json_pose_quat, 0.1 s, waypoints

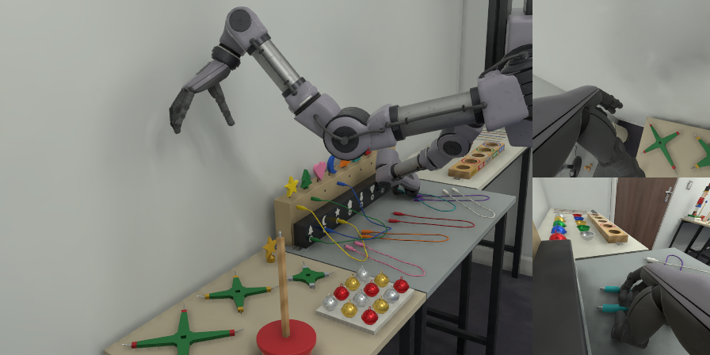R 374 -680 0, 23 -38 -89, -88 -48 -2, 6, tips 16 31 108, 22 61 109, 5 43 74, -11 40 66, -27 38 60. L 694 236 497, -6 9 -99, -86 -51 0, 96, tips 15 12 123, 26 -105 124, 5 -106 125, -16 -106 122, -40 -102 103. Base. Camera 127 1345 806, 34 -88 -34, -94 -34 -6
{"right": {"position": [0.374, -0.680, 0.000], "rotation": [0.110, 0.837, -0.497, 0.201], "gripper": 0.006, "thumb": [0.016, 0.031, 0.108], "index": [0.022, 0.061, 0.109], "middle": [0.005, 0.043, 0.074], "ring": [-0.011, 0.040, 0.066], "little": [-0.027, 0.038, 0.060]}, "left": {"position": [0.694, 0.236, 0.497], "rotation": [0.024, -0.869, 0.492, 0.047], "gripper": 0.096, "thumb": [0.015, 0.012, 0.123], "index": [0.026, -0.105, 0.124], "middle": [0.005, -0.106, 0.125], "ring": [-0.016, -0.106, 0.122], "little": [-0.040, -0.102, 0.103]}, "base": [0.000, 0.000, 0.000]}

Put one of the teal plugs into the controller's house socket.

{"right": {"position": [0.373, -0.678, -0.004], "rotation": [0.112, 0.836, -0.498, 0.200], "gripper": 0.007, "thumb": [0.016, 0.030, 0.108], "ring": [-0.012, 0.040, 0.065], "little": [-0.027, 0.037, 0.059]}, "left": {"position": [0.694, 0.237, 0.498], "rotation": [0.024, -0.867, 0.496, 0.047]}, "base": [0.000, 0.001, 0.000]}
